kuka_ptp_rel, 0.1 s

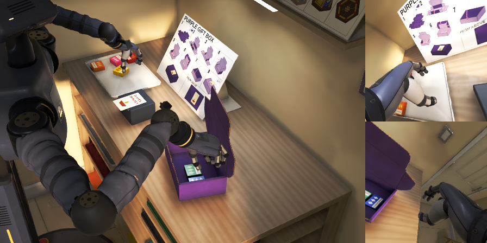R joints 93 68 -87 123 59 -69 59, 530 -263 254, 10 1 -99, 99 3 10, 39, tips 15 20 124, 24 73 125, 6 74 125, -10 40 66, -22 39 60. L joints 80 103 -99 121 45 -58 75, 391 525 124, 0 0 -100, -77 -64 1, 71, tips 15 -4 125, 24 -90 125, 6 -90 125, -10 -40 66, -21 -40 59. Torso joints 704. Base. Camera 264 -1206 1178, 16 77 -62, 98 -20 0

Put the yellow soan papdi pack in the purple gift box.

R: PTP_REL {A1 0.04, A2 0.01, A3 0.02, A4 -0.01, A5 0.06, A6 -0.01, A7 -0.04}
R: GRIP(38.4)
L: PTP_REL {A1 -0.31, A2 1.25, A3 0.02, A4 -2.81, A5 1.48, A6 2.17, A7 -2.14}
L: GRIP(71.5)
